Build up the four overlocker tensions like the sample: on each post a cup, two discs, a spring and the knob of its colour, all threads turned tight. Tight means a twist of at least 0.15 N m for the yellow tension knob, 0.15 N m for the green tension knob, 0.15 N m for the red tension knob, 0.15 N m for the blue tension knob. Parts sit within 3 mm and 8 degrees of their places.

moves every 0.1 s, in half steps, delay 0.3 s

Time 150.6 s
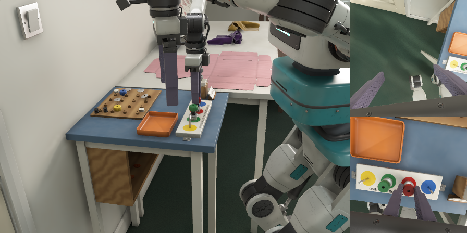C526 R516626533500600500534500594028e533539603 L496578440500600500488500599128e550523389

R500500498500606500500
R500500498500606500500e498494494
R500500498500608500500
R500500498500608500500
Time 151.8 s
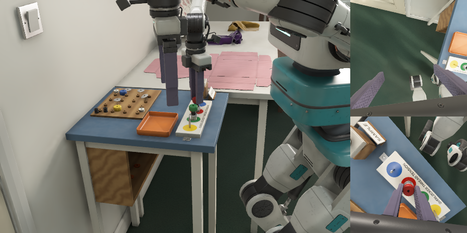C526 R517626533500600500533500406028e533537602 L496578440500600500488500599128e550523389

R498500500500608500500
R498500500500608502500e500494498
R498500500500606500500
R498500500500606500500
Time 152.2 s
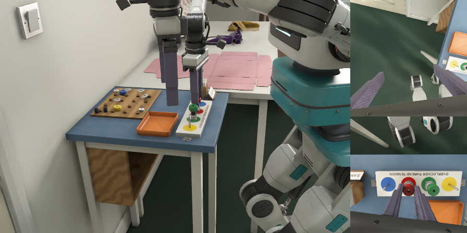C526 R517626532501600500453500412028e533536602 L496578440500600500488500599128e550523389

R498500500500600500500e500494496
R498500500500562500500
R498500500500522500500
hold
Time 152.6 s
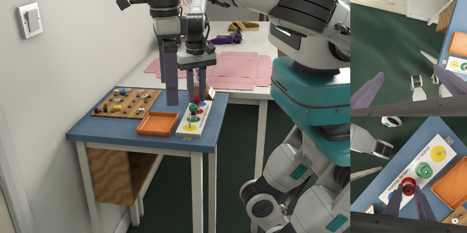C526 R516626532500600500404500474028e533536602 L496578440500600500488500599128e550523389

hold
R498500500500498500510
R498500500500498500507
hold
hold
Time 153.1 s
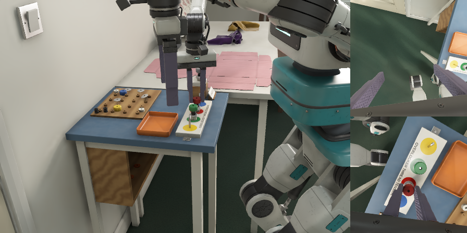C526 R516626532500600500400500492028e533535602 L496578440500600500488500599128e550523389

R502500500502492500500
R502500500502456500500
R500500500500418500500
R500500502500402500500
